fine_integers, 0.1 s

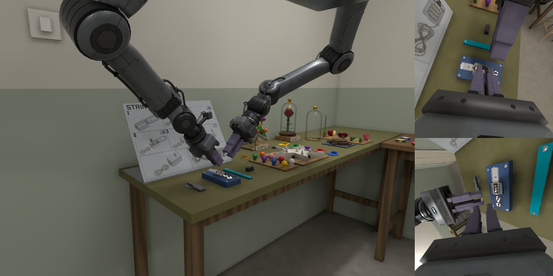R 320 -27 105, 0 71 -70, 0 -70 -71, 16. L 335 19 78, 2 -67 -74, -100 -5 2, 11. Base. Camera -300 580 321, 76 -62 -19, -63 -77 0
32031,-2662,10541,-23515,-71,29,1616,33457,1857,7780,18420,-17383,6979,1060,0,0,0

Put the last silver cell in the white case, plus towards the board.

32032,-2656,10547,-23514,-71,27,1616,32905,1141,7846,17703,-17541,7253,853,1,9,2
